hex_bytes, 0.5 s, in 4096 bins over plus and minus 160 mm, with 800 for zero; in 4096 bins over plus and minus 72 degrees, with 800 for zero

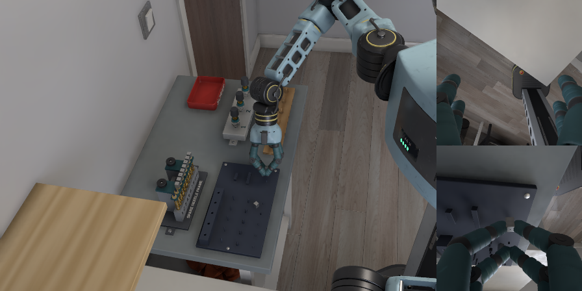R 16 1023 853, -7 90 -44, 99 0 -15, 3, tips 18 -9 130, 19 11 131, -19 5 130, -19 -4 130. L 104 786 253, 0 100 0, -35 0 94, 112, tips 19 66 131, 19 -66 131, -19 -66 131, -19 66 131. Base. Camera 1072, -8 73 68, 99 11 0

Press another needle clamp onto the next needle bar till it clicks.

43C39075A81180783AFFF800800800800800800800800800800800800806800802800800800000800800800800800800800800800800800800800800800
